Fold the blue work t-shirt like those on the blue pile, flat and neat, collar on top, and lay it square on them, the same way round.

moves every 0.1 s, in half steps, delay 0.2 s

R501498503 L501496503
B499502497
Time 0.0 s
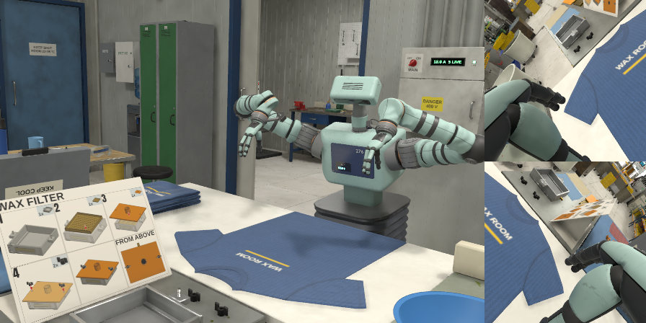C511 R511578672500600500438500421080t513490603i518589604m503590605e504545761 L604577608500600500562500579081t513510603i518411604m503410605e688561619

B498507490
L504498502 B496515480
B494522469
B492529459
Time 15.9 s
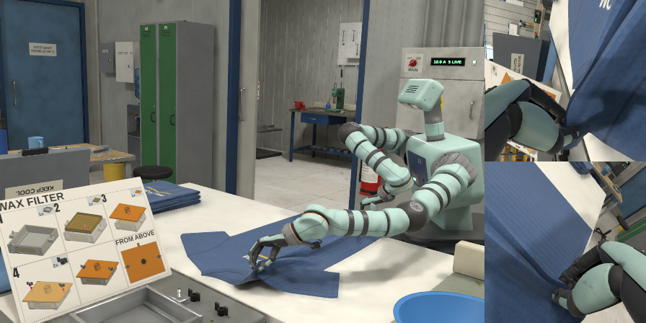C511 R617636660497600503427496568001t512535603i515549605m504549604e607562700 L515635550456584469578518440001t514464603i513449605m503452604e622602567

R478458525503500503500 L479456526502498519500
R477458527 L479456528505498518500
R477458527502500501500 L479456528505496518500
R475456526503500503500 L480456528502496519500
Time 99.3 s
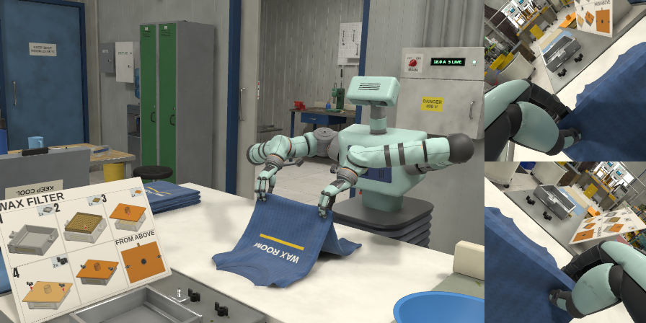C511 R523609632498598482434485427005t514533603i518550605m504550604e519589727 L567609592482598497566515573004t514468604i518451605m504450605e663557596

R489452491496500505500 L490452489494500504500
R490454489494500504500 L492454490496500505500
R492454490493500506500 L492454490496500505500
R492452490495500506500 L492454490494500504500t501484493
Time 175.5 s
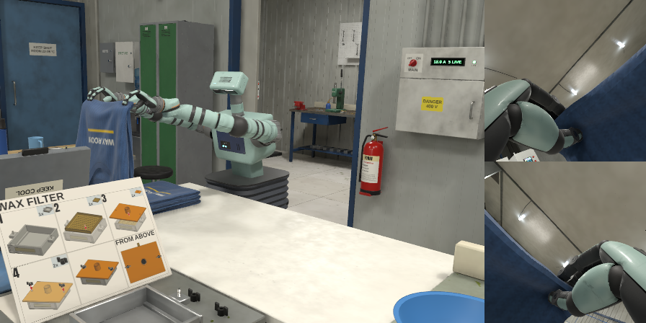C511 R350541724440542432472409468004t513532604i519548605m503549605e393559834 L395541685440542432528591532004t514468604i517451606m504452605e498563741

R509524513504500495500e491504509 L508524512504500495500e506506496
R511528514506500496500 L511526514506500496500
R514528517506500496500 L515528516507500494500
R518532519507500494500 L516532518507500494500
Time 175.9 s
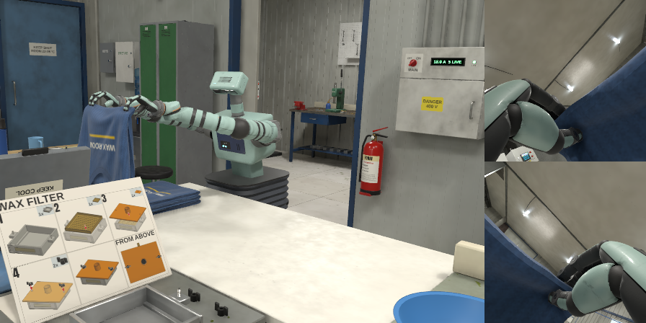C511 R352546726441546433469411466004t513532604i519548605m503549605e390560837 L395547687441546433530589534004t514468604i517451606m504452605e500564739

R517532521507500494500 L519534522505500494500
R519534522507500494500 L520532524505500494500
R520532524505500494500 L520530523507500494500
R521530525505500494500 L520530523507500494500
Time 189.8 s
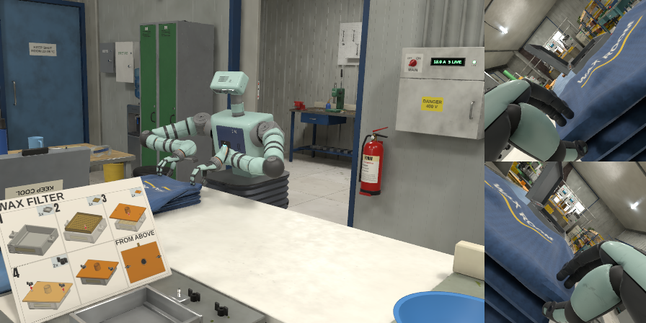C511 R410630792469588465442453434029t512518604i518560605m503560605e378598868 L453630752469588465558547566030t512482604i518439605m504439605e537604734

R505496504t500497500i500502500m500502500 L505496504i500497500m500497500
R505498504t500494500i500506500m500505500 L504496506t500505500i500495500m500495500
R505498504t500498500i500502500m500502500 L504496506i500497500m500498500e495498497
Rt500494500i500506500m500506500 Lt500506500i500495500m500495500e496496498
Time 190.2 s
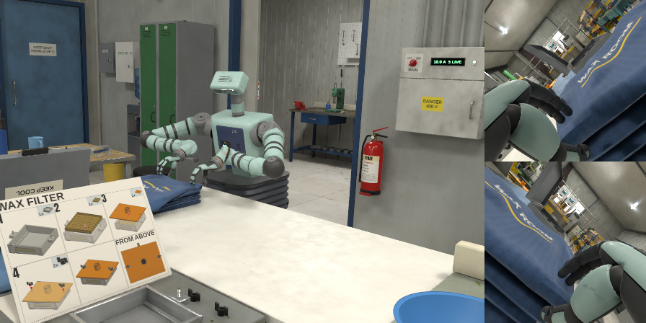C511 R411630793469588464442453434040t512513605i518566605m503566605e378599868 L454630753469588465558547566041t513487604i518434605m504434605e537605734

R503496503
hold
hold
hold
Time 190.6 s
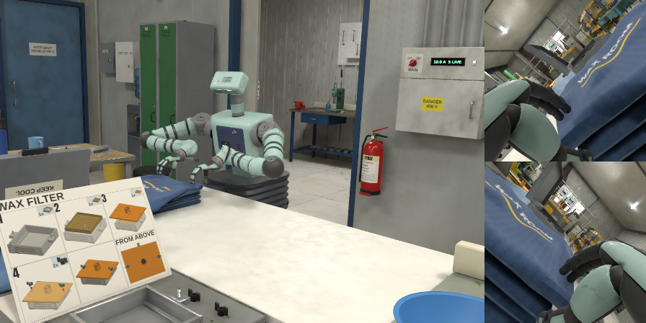C511 R412630794469588465442453434051t512508605i518571605m503571605e378600868 L454629754469588465558547566051t513493604i518429605m504429605e536604734

R502496501
R502490501501500498500 L503490503501500498500
R503482503503500497500 L503482503503500497500
R503476503506500496500 L503474503504500495500
R503468503507500494500e494472495 L503470503505500494500
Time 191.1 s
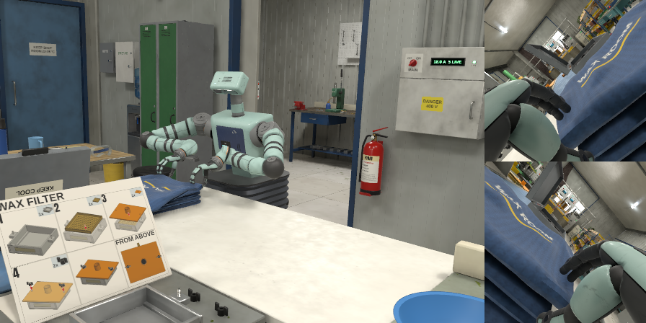C511 R412629794469588465442453434051t512507605i518571605m503571605e378600868 L454629754470589465559546567052t513493604i518429605m504429605e536604734

R499460502508500493500 L502462501508500493500
R495456502509500491500t501497500i500503500m500503500 L502456496510500493500t500502500i500497500m500497500
R488456501509500489500 L502454490512500492500
R482454501509500489500 L504454486513500491500
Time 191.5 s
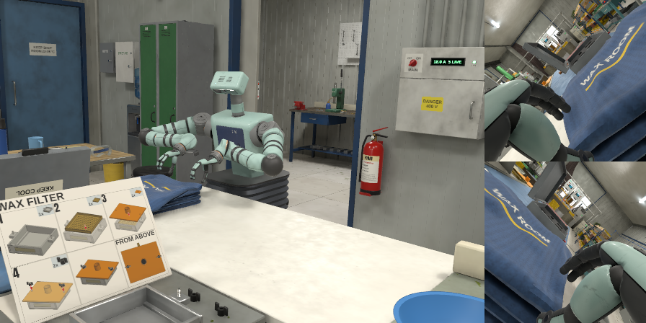C511 R412623794473591470440459431051t512507605i518571605m503571605e377594867 L455623754474592470561540569052t513493604i518429605m504429605e535601733

R475454502509500489500t500497500i500503500m500503500 L506454483513500491500t500504500i500497500m500497500
R472456503509500489500t500497500i500503500 L506454478512500492500t500503500i500498500m500498500
R470456504509498489500t500495500i500505500m501505500 L506452477512500492500t500505500i500495500m500495500
R470456504509498489500t500497500i500503500m501503500 L506452477512500492500t500502500i500498500m500498500
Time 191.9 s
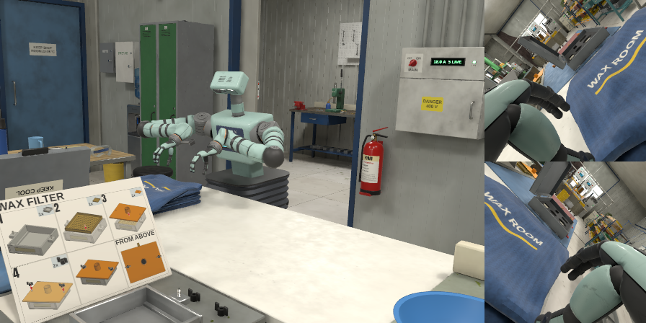C511 R408614794481595477437470429058t513504605i518575605m503575605e374584870 L456614751480596479563529572057t513495604i518425605m503425605e536591730

R472454503509500489500t500495500i500505500m500505500 L506454478512500492500t500506500i500495500m500495500
R475454502509500491500i500503500m500503500 L506454478512500492500t500502500i500498500m500498500
R477454503509500491500t500495500i500505500m500505500 L505454480510500492500t500506500i500494500m500494500
R479454503509500491500i500503500 L507454481510500493500t500502500i500498500m500498500
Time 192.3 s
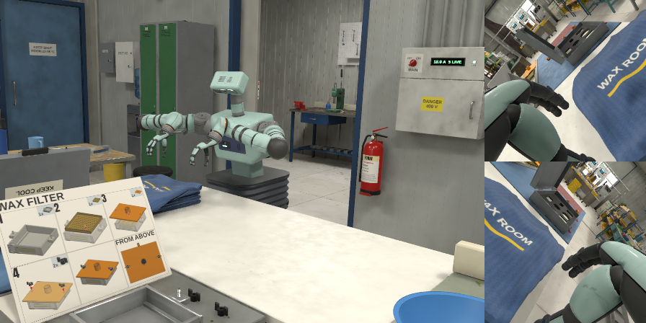C511 R401605795490598484435481426067t513499605i518580605m504579605e373576876 L457604746486598488565518574066t513500604i518421605m503421605e540582729

R479454503509500491500t500495500i500504500m500505500 L507454481510500493500t500506500i500496500m500494500
R479452503509500491500 L506454483510500493500t500502500i500498500m500498500
R479454503509500491500t500495499i500504499m500505500 L506454483511500494500t500505499i500495499m500494500
R480454504507500490500 L507454481511500494500
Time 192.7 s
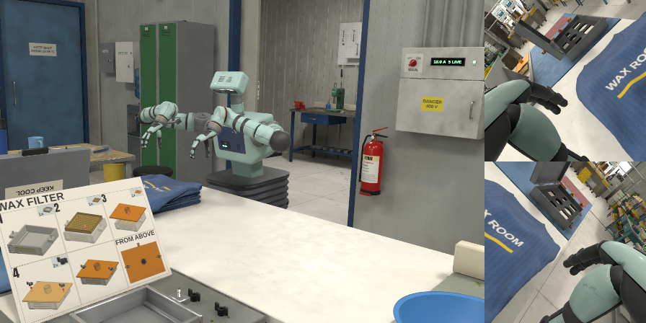C511 R396594795498600492434493425080t513493604i518586605m504585605e374568879 L458593741492600498565507575079t512507604i518415605m503415605e542573730

R482454505507500490500 L507456481510500493500
R482458505509500491500 L506458483508500493500
R485464504508500493500 L504464486507500494500
R489470504504500495500 L505472489506500496500
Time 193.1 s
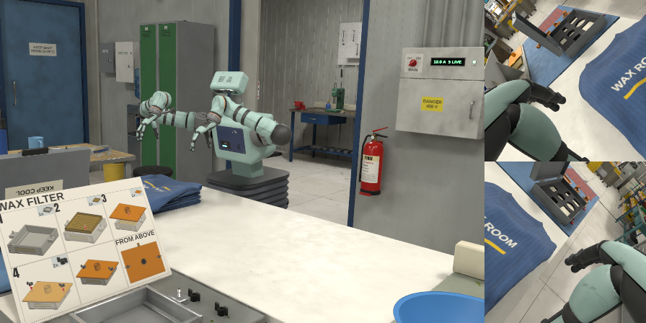C511 R391584796506600498434502425080t513489603i518589604m504589605e374563880 L459584737497600506566497575081t512510603i518411604m503411605e542567730

R492476503503500497500 L504478491506500496500
R495482502 L504482495
R499490502501500498500 L503490499
hold
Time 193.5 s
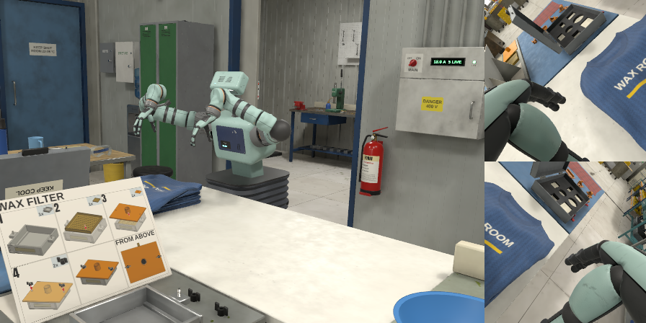C511 R389579797510599501434508425080t513489603i518589604m504589605e375560879 L460579734500599511566492575081t512510603i518411604m503411605e541564730

hold
R498500499499498502500 L501500498497502501500
R495506497497496503500t500501500i500499500m500499500 L499506493497504503500m500501500
R489510495493494506500 L497510488495506506500
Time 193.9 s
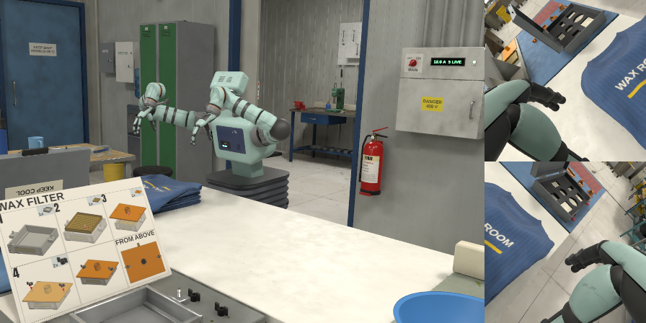C511 R389578797511599502435509425080t513489603i518589604m504589605e375560879 L460578734501599511566491575081t512510603i518411604m503411605e541564731

R483514494490490507500t500502501i500499501m500498500 L495514482494510508500t500499501i500502501m500502500e498544495
R477518492490488508500 L493518477491512509500m500501500e500550496
R475524488490486508500t500502501i500498501m500498500 L491524476489514510500t500497501m500502500
R474528486487484509500 L490528473488516512500
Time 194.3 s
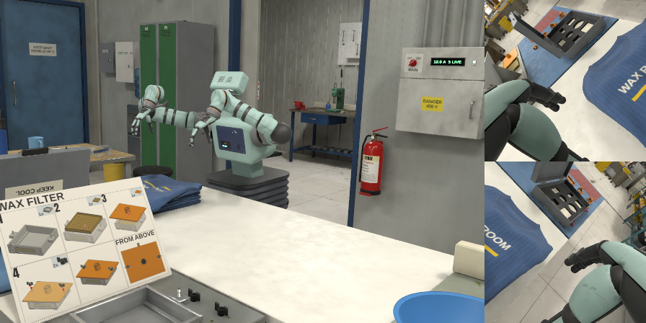C511 R386581795507600498438503421080t513490603i518588604m504588605e374564881 L459581731497600508570497572081t512510603i518412605m503412605e542569730

R471530487484484510500t500502501i500499500m500498500 L488530473488518512500i500502500m500502500
R472532485484484510500t500506501i500499500m500499500e498560510 L487532472487518514500t500496501i499503501
R473534483486482511500t500502500m500498500 L485534471487518514500t500498500m500502500
R473534483486482511500t500503500i500499500 L485534471487516514500t500496501i500503501m500502500
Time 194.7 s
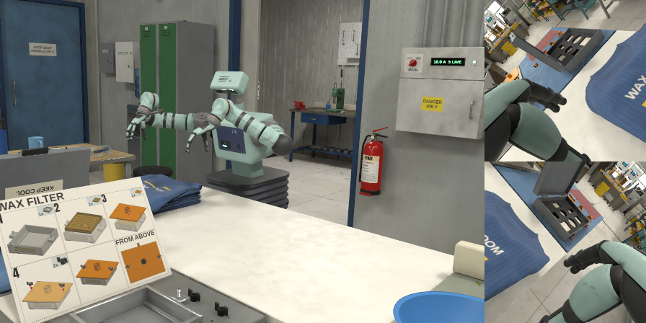C511 R379587792501599489448491415080t513492604i518586605m504586605e373574884 L456587724489599500578508562081t512508604i518414605m503414605e544581730

R473534481484484510500t500499500i500498500m500498500 L485534471487516514500t500499500i500501500m500502500
R474534479484484510500 L485536471487518514500t500498501i500499500
R474536479484482510500t500501500i500498500m500498500 L484536473487518514500t500493501i500501500m500503500
R476536480484482510500t500504500m500499500 L484536473488516512500t500500499i500501499m500501500e494560517
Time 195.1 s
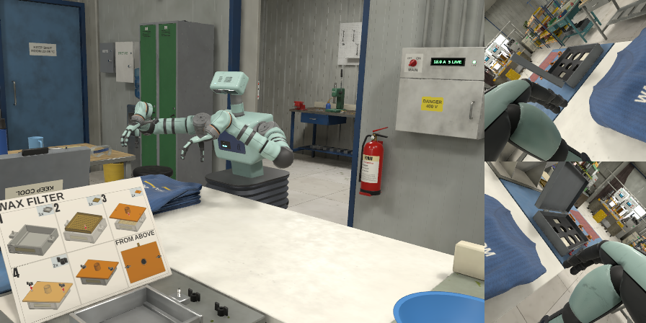C511 R373595787496597478461478411075t513496605i518584605m504584605e373585886 L452595717478597493584522550075t512504605i518417606m503416605e546594732

R477538478484484510500t500501500i500499500m500498500 L484538473488516512500t500497500i500502500m500502500
R478538477485482509500t500502500i500498500 L482538472489518515500t500503499i500499499
R479538475484482506500t500507501i500494501m500496500 L482540472492518516500t500499500i500501500m500502500
R479540475483482503500t500501500i500499500m500499500 L481542474495518515500t500493501i500505501m500503501
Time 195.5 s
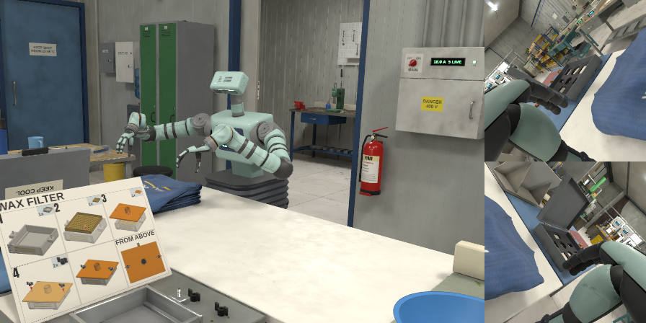C511 R367604781492594466475465410072t513498605i518582605m504583605e375596887 L448604711468594488587534536070t513501605i518418606m503418605e546606735

R479542475483482503500t500505500i500497500m500498500 L479542473495518515500t500500499i500502500m500501500
R476544476483482503500t500498499i500501499 L478542472494518517500t500497500i500502500m500502500
R477544474484482501500t500501500i500499500m500498500 L477544474497518516500t500503499i500499499
R479542475484482501500t500507500i500495500m500495500 L478542477497518516500t500499500i501500500
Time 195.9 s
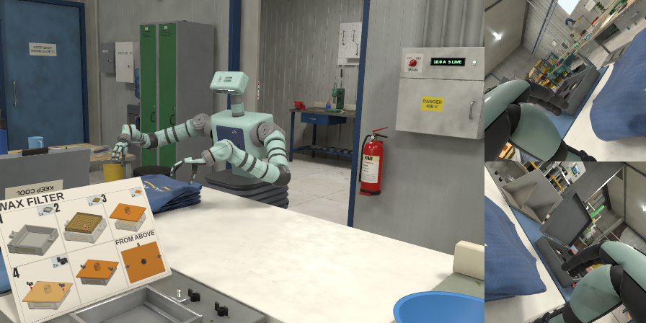C511 R362613775495589454489454412065t513501605i518578606m504580605e378605885 L443613704455589490586546522064t513498605i518421606m503420606e544615739

R481538478486484502500t500501500i500499500m500499500 L479538479495516515500t500494500i500504500m500503500
R484532482488486503500t500505500i500496500m500498500 L482534483495514511500t501500500i500501500m500501500
R487526485490488502500t500498500i500501500 L486528487496512509500t500495500i500504500m500502500
R490520489493492501500 L489520491497510507500t500501500i500501500
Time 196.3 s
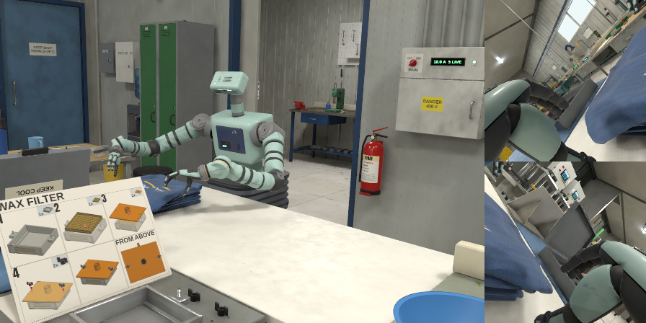C511 R357623769502583444501444417058t513505605i518575606m504577605e382614879 L437623698444582495582557510063t513497605i518422606m503422605e537621742

R495512491495494502500 L492512494498506504500t500498500
R499504497 L496504498499502502500t500502500
Rt500499499
hold
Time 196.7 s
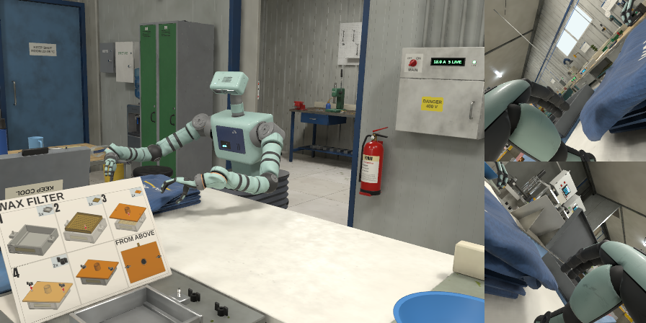C511 R354629766506579439508439421059t513504605i518576606m504576605e385618872 L434629696439579498579561502058t513495605i518424606m503424605e531623744

hold
R503500499498500499500 L501502503499500502500t500503500i500498500m500498500
R503502497496500500500 L501506503500500504500t500505500i500496500m500496500
R502506496494500499500 L498510504499500506500
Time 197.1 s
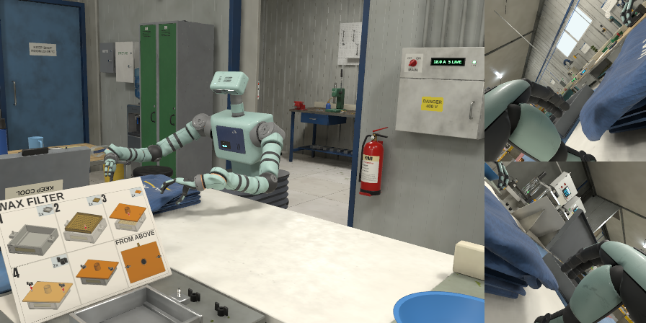C511 R354629766506579439508439421060t513503604i518576606m504576605e385618872 L434629696439579498579561502060t513496605i518424606m503424605e531623744

R503508495494500499500 L496516505500500509500t500504500i500497500m500497500
R503508493492500498500 L493518506500500509500m500498500
R505508489490500498500 L490520507499500511500t500502500i500497500m500497500
R504508486489500499500 L489516506499500511500
